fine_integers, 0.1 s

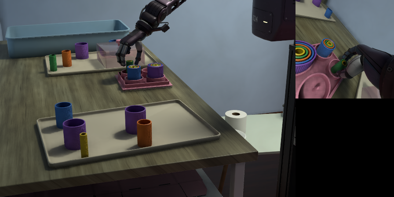R 448 -303 64, 13 7 -99, 94 30 14, 39, tips 12 14 104, 20 65 105, 5 65 105, -9 35 53, -18 33 49. Base. Camera 745 1162 475, -22 -91 -34, -97 24 -2
44774,-30260,6365,18029,24834,2008,3914,1243,1356,10445,2000,6530,10532,546,6530,10547,-864,3490,5340,-1771,3304,4880,0,0,0

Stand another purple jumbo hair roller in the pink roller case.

44852,-30153,8728,18030,24830,2015,7078,1244,-254,10441,1998,8125,10529,545,8129,10545,-864,3477,5496,-1737,3335,4897,-5,-1,-4
